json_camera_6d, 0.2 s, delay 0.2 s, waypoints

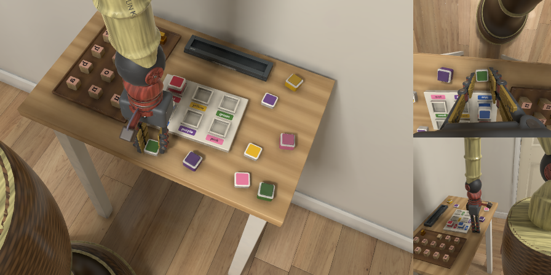R -119 12 939, -4 50 87, -96 -27 11, 32. Base. Camera 849, 4 -50 -87
{"arm": {"position": [-0.119, 0.012, 0.939], "rotation": [-0.289, 0.825, -0.487, -0.957, -0.270, 0.111], "gripper": 0.032}, "base": [0.000, 0.000, 0.000]}

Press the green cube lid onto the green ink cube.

{"arm": {"position": [-0.119, 0.010, 0.934], "rotation": [-0.297, 0.821, -0.487, -0.954, -0.278, 0.112], "gripper": 0.020}, "base": [0.000, 0.000, 0.001]}
